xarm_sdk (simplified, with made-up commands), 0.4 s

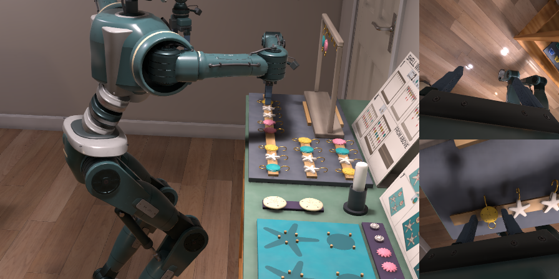R 512 -19 42, 0 2 -100, -47 -88 -2, 53. L 362 431 130, 0 0 -100, 0 -100 0, 110. Base. Camera -469 -1621 722, 39 82 -41, 91 -42 2
right.set_servo_cartesian([512.2, -19.3, 42.0, -178.7, 0.4, -28.2])
right.set_gripper_position(410)
left.set_servo_cartesian([361.9, 431.2, 130.0, -180.0, -0.1, 0.1])
left.set_gripper_position(850)
base.move(0.0, 0.0, 0.0)

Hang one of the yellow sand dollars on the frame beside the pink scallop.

right.set_servo_cartesian([512.3, -19.5, 35.1, -178.7, 0.3, -28.2])
base.move(-0.1, -0.1, 0.0)
